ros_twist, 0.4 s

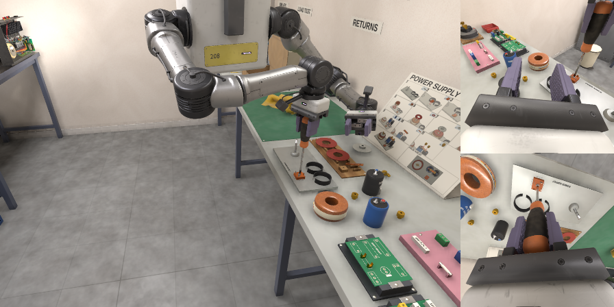R 453 92 1040, 1 1 -100, -97 -24 -1, 29. L 476 271 1016, 61 -79 -1, -78 -60 -21, 46. Base. Camera 1089 -418 1429, -79 32 -52, 38 92 0

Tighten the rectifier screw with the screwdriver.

right_twist: {linear: {x: 0.001, y: -0.001, z: 0.008}, angular: {x: 0.02, y: 0.00, z: 1.32}}
right_gripper: {position: 0.000}
left_twist: {linear: {x: 0.000, y: 0.000, z: 0.000}, angular: {x: 0.00, y: 0.00, z: 0.00}}
left_gripper: {position: 0.046}
cmd_vel: {linear: {x: 0.000, y: 0.000}, angular: {z: 0.000}}
